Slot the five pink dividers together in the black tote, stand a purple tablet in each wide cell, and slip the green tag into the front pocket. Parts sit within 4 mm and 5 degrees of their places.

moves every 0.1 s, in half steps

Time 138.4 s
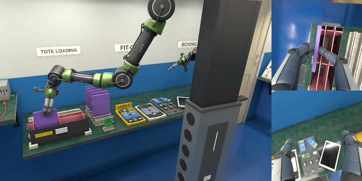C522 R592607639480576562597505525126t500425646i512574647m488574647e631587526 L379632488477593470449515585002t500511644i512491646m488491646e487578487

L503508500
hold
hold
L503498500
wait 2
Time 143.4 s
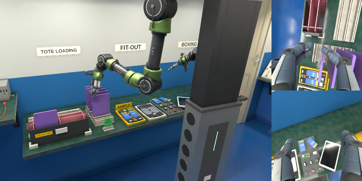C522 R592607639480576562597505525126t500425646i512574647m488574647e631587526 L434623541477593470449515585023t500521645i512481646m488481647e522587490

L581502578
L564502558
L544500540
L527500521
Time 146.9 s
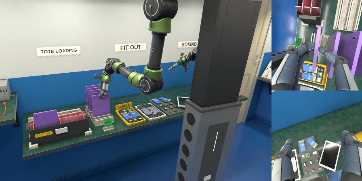C522 R592607639480576562597505525126t500425646i512574647m488574647e631587526 L445632553478593470449516585007t500513646i512489647m488489648e524587491

Lt500494498i500504499m500505498
L501500498t500483491i500512494m500514493
L501498498t500473484i500520489m500523489
L501482498t500470481i500523487m500525487
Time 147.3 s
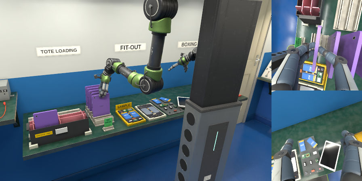C522 R592607639480576562597505525126t500425646i512574647m488574647e631587526 L445632553478593470449516585004t500511645i512490647m488490647e524587491

L501462498m500525487
L501436498t500472483
L500416497
L498394496t500473483
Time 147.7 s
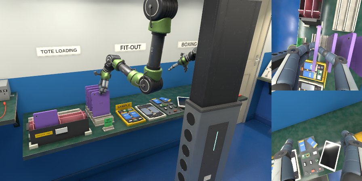C522 R592607639480576562597505525126t500425646i512574647m488574647e631587526 L445625553478593470449515585002t500510644i512490646m488490647e523587492

L495378491
L486368479
L474372462500500500500
L455400434
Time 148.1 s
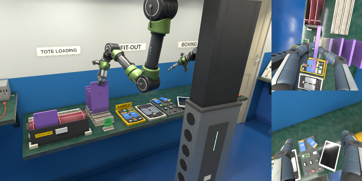C522 R592607639480576562597505525126t500425646i512574647m488574647e631587526 L443606551478593470449515585002t500510644i512490646m488490647e519587495

L437434406
L423466385
L416484377
L413494375
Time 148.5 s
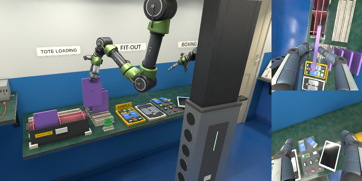C522 R592607639480576562597505525126t500425646i512574647m488574647e631587526 L432598536478593470449515585002t500510644i512490646m488490647e515586495

L413496375
L413498375
L416498377
L425498389
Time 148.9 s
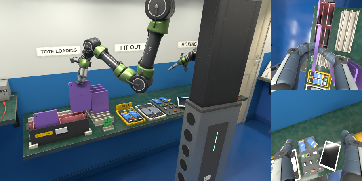C522 R592607639480576562597505525126t500425646i512574647m488574647e631587526 L418598517478593470449515585002t500510644i512490646m488490647e510585492

L438500405
L457504432
L477510459
L491510480
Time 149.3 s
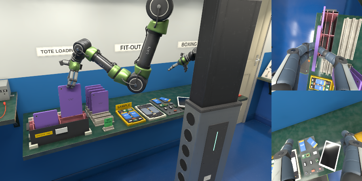C522 R592607639480576562597505525126t500425646i512574647m488574647e631587526 L410599504478593470449515585002t500510644i512490646m488490647e506585491

hold
hold
L503498500
hold
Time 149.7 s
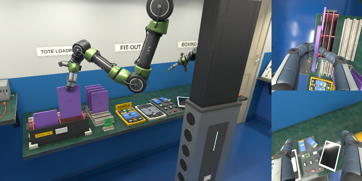C522 R592607639480576562597505525126t500425646i512574647m488574647e631587526 L409600504478593470449515585002t500510644i512490646m488490647e506585490

hold
hold
hold
L506496499
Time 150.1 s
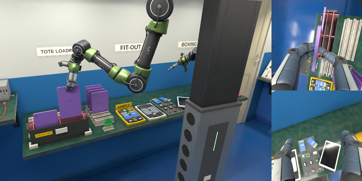C522 R592607639480576562597505525126t500425646i512574647m488574647e631587526 L409600504478593470449515585002t500510644i512490646m488490647e506585490

Lt500473484i500524487
hold
hold
hold
L503510500
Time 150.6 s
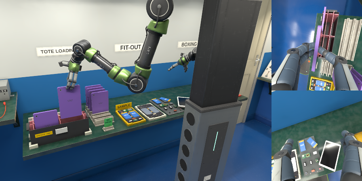C522 R592607639480576562597505525126t500425646i512574647m488574647e631587526 L409600504478593470449515585002t500510644i512490646m488490647e506585490

L503524500
L504542501
L504556501
L504572501
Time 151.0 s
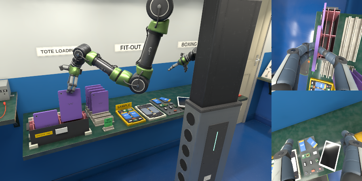C522 R592607639480576562597505525126t500425646i512574647m488574647e631587526 L410605504478593470449515585002t500510644i512490646m488490647e508585490

L503586500
L504594498
L504594498
L504582498
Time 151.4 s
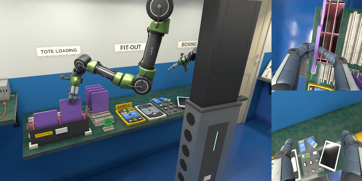C522 R592607639480576562597505525126t500425646i512574647m488574647e631587526 L410619504478593470449516585002t500510644i512490646m488490647e513586489

L504566498
L503544500
L503526500
L503512500
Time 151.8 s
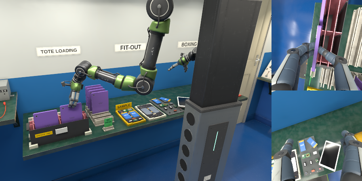C522 R592607639480576562597505525126t500425646i512574647m488574647e631587526 L410629504478593470449515585002t500510644i512490646m488490647e515586489

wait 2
L501498498
hold
Lt500474485m500526486
hold
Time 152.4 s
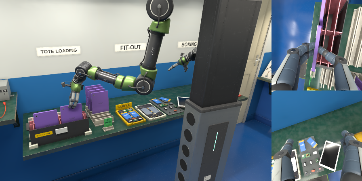C522 R592607639480576562597505525126t500425646i512574647m488574647e631587526 L410629504478593470449515585002t500510644i512490646m488490647e515586489

hold
L501502498
L501508498
L501514498
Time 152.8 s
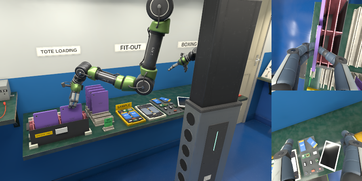C522 R592607639480576562597505525126t500425646i512574647m488574647e631587526 L410629504478593470449515585002t500510644i512490646m488491647e515586489

L501514498
L501512498
L501510498
hold
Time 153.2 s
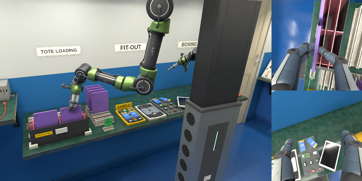C522 R592607639480576562597505525126t500425646i512574647m488574647e631587526 L409632504478593470449515585002t500510644i512490646m488491647e515586489

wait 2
L504500498t500480489i500519490m500520490
Lt500493497i500507497m500507497
Lt500501500i500499500m500499500
Lt500502500i500498500m500498500
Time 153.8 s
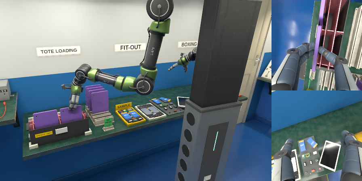C522 R592607639480576562597505525126t500425646i512574647m488574647e631587526 L409633504478593470449515585004t500511645i512490646m488490647e515586489

Lt500503500i500497500m500497500
Lt500503500i500496500m500496500
L501498498t500503500
Li500497500m500496500
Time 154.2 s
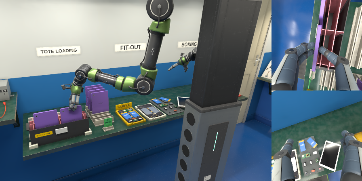C522 R592607639480576562597505525126t500425646i512574647m488574647e631587526 L410633504478593470449515585012t500515645i512486646m488486647e515587489

hold
Lt500501500
hold
Lt500501501
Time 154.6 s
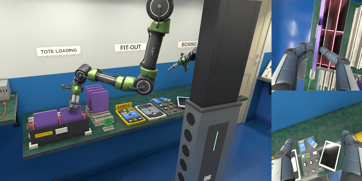C522 R592607639480576562597505525126t500425646i512574647m488574647e631587526 L409633504478593470449515585015t500516645i512484646m488484647e515586489

hold
hold
hold
hold
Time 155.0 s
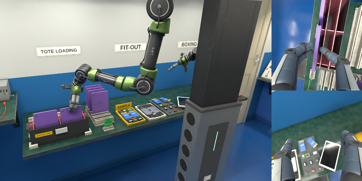C522 R592607639480576562597505525126t500425646i512574647m488574647e631587526 L409633504478593470449515585016t500517646i512484646m488483647e515586489

hold
hold
L501494498t500504500i500496500m500497500
L501490498
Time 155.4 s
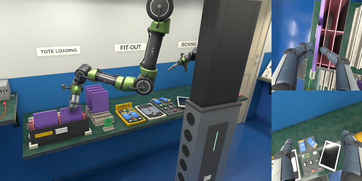C522 R592607639480576562597505525126t500425646i512574647m488574647e631587526 L409633504478593470449515585017t500518646i512484646m488483647e515586489

L501486498
L501484498
L503482500
L503480500
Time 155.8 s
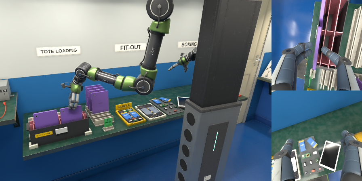C522 R592607639480576562597505525126t500425646i512574647m488574647e631587526 L409630504478593470449515585023t500521646i512480647m488481647e515586489

L503478500
L501476498
L501472498
L504468501
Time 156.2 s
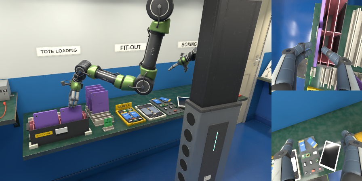C522 R592607639480576562597505525126t500425646i512574647m488574647e631587526 L409627504478593470449515585023t500521646i512480647m488481647e515586489

L512462517501500498500
L523458539504500495500
L538470568505500491500
L552484592507500488500
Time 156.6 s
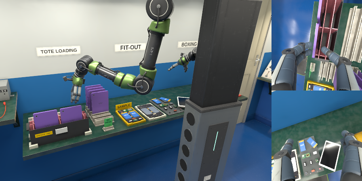C522 R592607639480576562597505525126t500425646i512574647m488574647e631587526 L413621510480594471449515585023t500521646i512480647m488481647e514586489

L559498609508500483500
L564504615509500482500
L565506618509500482500
L565506618511500480500
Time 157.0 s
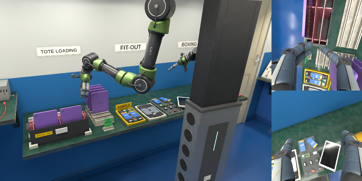C522 R592607639480576562597505525126t500425646i512574647m488574647e631587526 L423622529489596475451516586023t500521646i512480647m488481647e514586492

L566506619511500480500
L566506619512500482500
L566508619512500482500
L564508615511500483500
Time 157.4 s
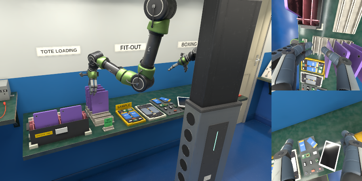C522 R592607639480576562597505525126t500425646i512574647m488574647e631587526 L432623545497598480452516586023t500521646i512480647m488481647e513586496

L559506606511500483500
L552504592508500486500
L539502570507500488500
L528502548
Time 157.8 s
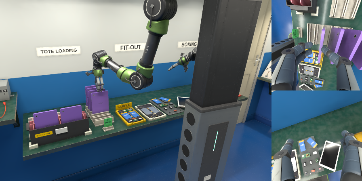C522 R592607639480576562597505525126t500425646i512574647m488574647e631587526 L441624562506599485454516587023t500521646i512480647m488481647e511585500

L517500526
hold
hold
hold
hold
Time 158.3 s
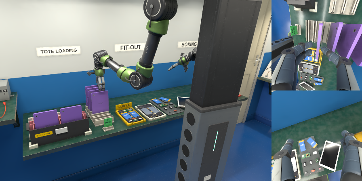C522 R592607639480576562597505525126t500425646i512574647m488574647e631587526 L442625564507599485454516587023t500521646i512480647m488481647e510584501

L501508498t500496499i500502500m500503499
L500518500501500498500t500488496i500508498m500509497
L500526500t500495498i500503499m500503499
L498530499t500488495i500509497m500509497
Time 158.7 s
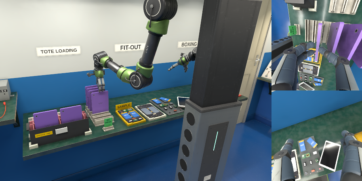C522 R592607639480576562597505525126t500425646i512574647m488574647e631587526 L442627565508599486454516587011t500513643i512485645m488486645e510584501

L498528499t500504502i500498501m500498501
L498524499
Lt500508503i500496502m500495502
L501508498
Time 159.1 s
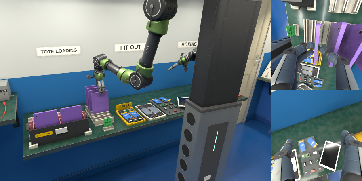C522 R592607639480576562597505525126t500425646i512574647m488574647e631587526 L442631565508599486454516587016t500517645i512484646m488484646e511584501

hold
hold
hold
Lt500499500
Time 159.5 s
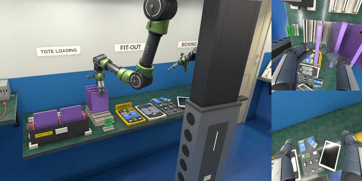C522 R592607639480576562597505525126t500425646i512574647m488574647e631587526 L442631565508599486454516587018t500518645i512484647m488483646e511585501

Lt500496500i500504500m500504500
Li500505500
L500496497t500496500i500505500m500505500
Lt500496500i500505500m500505500
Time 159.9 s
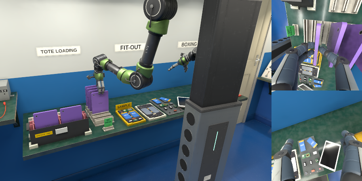C522 R592607639480576562597505525126t500425646i512574647m488574647e631587526 L442631565508599486454516587010t500515645i512487647m488487646e511585501

Lt500496500i500505500m500505500
Lt500496500i500505500m500505500
Lt500499500i500501500m500501500
Lt500488494i500509495m500509496
L501496498t500477487i500518491m500517491
L501482498t500471481i500524487m500523487
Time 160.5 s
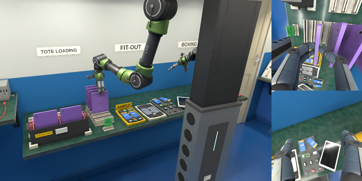C522 R592607639480576562597505525126t500425646i512574647m488574647e631587526 L442631564508599486454516587004t500511645i512491646m488490646e511585501

L501462498t500472483
L501436498m500523488
L501418496
L499394494t500474484
